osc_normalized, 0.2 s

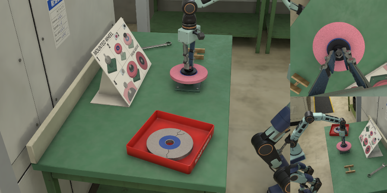R 555 -200 122, 0 0 -100, 78 63 0, 23. Base. Camera 981 1288 935, -12 -83 -54, -98 17 -5

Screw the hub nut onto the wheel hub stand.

[0.000, -0.001, -0.003, 0.000, 0.001, -0.677, 1.00, 0.000, 0.000, 0.000]
